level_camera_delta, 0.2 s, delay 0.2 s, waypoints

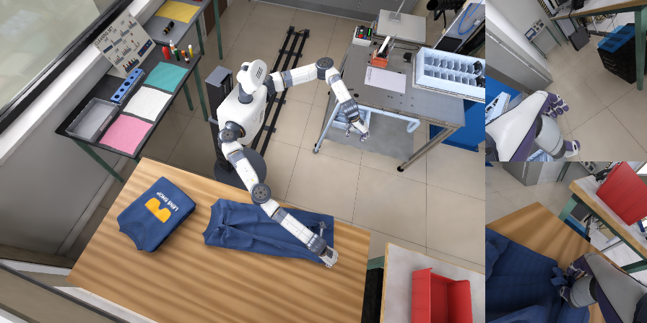R 403 1317 173, -5 100 2, 93 5 -37, 3, tips 16 41 122, 20 58 124, 4 59 125, -13 56 122, -27 58 110. L 626 1160 781, 0 100 0, -93 0 36, 60, tips 15 -9 124, 21 -84 125, 4 -85 125, -13 -85 122, -27 -87 109. Base. Camera 1333, -1 88 48, 100 1 0

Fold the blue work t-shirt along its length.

R500499500499501498497t501508497i500495498m500497498r500500500l500501500 L500500500499501500501t500500500i500500500m500500500r500501500l500500500 B500500500
